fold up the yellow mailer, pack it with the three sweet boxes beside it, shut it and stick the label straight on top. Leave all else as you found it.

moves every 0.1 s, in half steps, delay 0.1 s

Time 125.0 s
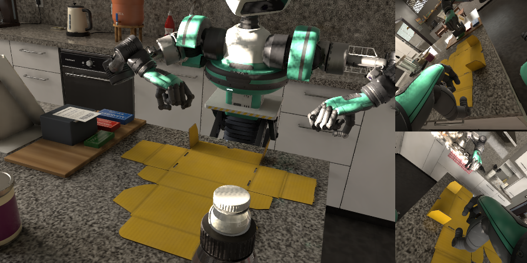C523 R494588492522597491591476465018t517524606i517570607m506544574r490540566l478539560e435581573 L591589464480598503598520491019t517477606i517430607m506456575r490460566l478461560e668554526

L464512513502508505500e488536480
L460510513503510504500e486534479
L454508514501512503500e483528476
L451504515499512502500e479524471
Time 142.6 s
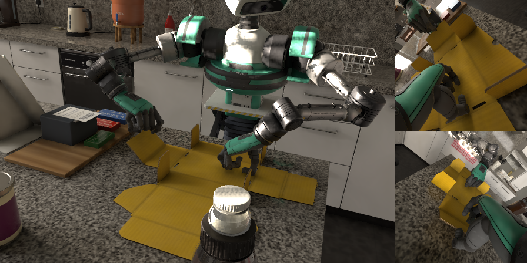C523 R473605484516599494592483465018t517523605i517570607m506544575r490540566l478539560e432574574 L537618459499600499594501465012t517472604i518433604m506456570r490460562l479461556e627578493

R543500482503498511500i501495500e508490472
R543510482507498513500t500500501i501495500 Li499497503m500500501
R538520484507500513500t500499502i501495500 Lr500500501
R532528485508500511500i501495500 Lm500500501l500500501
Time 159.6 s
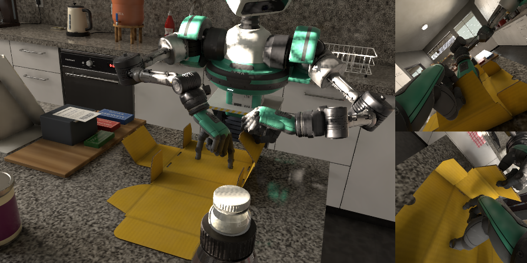C523 R521613468492599487590502456050t512506625i513598625m506544570r490540562l479540556e450573546 L540591459440577521572563473000t517457594i519449609m506455562r490457556l478458551e636583499

Rt503504500i502486501m500500497r500500497l500500498 L494520499504502502500t502496506i504517487m500500501
Rt503497500i503491501m500500497l500500498 L502518496501502494500t501502508i501506494m500502503r500501502l500500502
Rt502494500i502494501m500500497r500501497l500501498 L513512493497500485500t500512512i498489500m500502508r500502506l501503504
Rt502492500i502496501m500501498 L520504488493498478500t500518514i498485500m500501506l500502506
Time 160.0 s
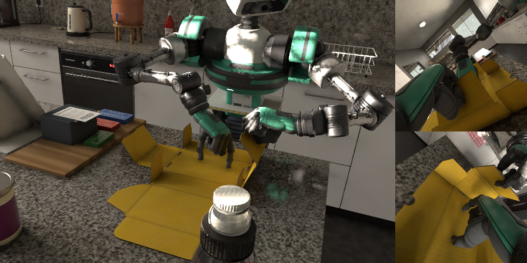C523 R521613468492599487590502456042t513511625i513594625m506544567r490540559l479540553e450573546 L541592458444580520575559472000t517457594i519448609m506456564r490457557l478458552e637583499

Rt502491500i502497501m500501500r499501500l500501500 L528500485492498473500t500519512i498482499m500500505l500501504e514466494
Rt502490500i502498501m500500502r500501502l500500502 L532502483492498473500t500520510i499486496r500500502l500500502
Rt502490500m500499503r500500503 L533504484492500473500t500514503i499494498m500500505r500500502l501500502
Rt502491500i502498501m500499504r500500503l501499503 L533506484492500473500i500499500m500500504r500500502
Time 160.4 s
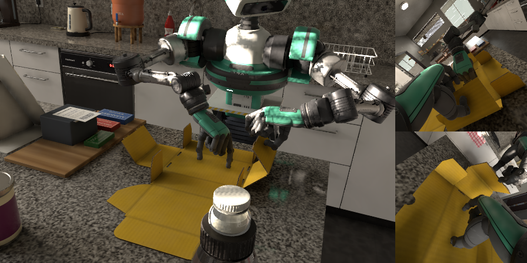C523 R521613468492599487590502456048t513507625i513595625m506544567r490542559l478541554e449574546 L548592456460591514586542470020t517477608i517428607m506456571r490459562l478460557e639576498

R494528499i502498500r500499503 L533504484492500473500i500502501r500500502
R498516499t502495499m500500503l501499502 L536504483492500473500t500501499l500500502
R501504498r500500502l500499502 L536498483492500473500t500495499r500501501
R503490499t500497500i501498501m500500504r500500502 L524478488492500476500t500493499i500501500r500501501
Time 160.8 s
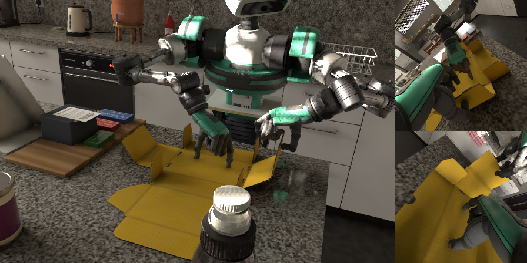C523 R521613468492599488590502456054t515501625i514596625m506543571r490541563l479540556e449574546 L556593452480598507592522468026t517483608i517429608m506456574r490459565l479461559e640572497

R504474500t500498500i501499501r500500502l500500502 L512462495494500481500t500494499
R504454502r500500502l500500502 L502456501495500488500
R501454503r500500502 L498466504497500494500r500500501
R502474501 L496482503
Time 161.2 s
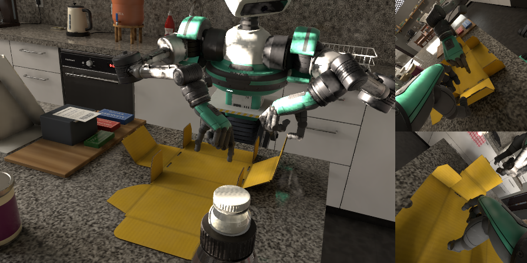C523 R521606468490599489590504456056t515499624i515595626m506543574r490541565l479539559e450571545 L559585451491600503594509467019t517477606i517430608m506456574r490459565l478461560e638567495

hold
hold
hold
hold
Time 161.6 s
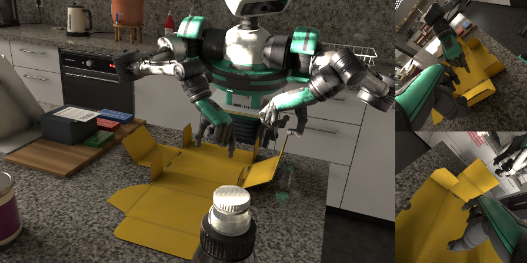C523 R521604468490599490590504456056t515498624i515595626m506543574r490541566l479539559e450570544 L559584451492600503594508467018t517477606i517430608m506456574r490459566l478461560e637566495

R484492505501498498500t500502500
R467486507505496496500t500507500i500494500 L497500501
R450480510507492495500t500512500i500490500 L486502506501500498500
R438474511508490493500t500512500i500490500 L469502511499500497500e488494494
